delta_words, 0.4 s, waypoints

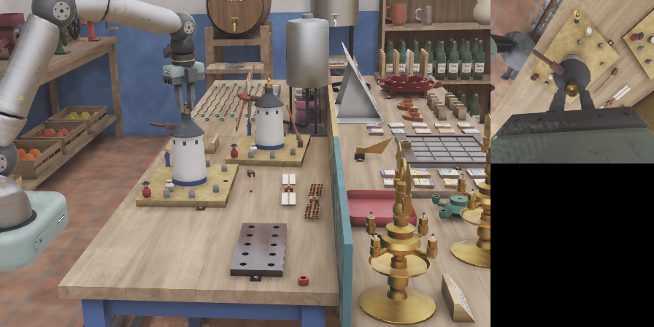R -179 406 1799, 0 100 1, 77 0 64, 25. Base. Camera 647, -1 31 95, 100 3 0

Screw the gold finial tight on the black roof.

R near 1 tipnear 1 cw 51 tipleft 1 close 25 B500500500
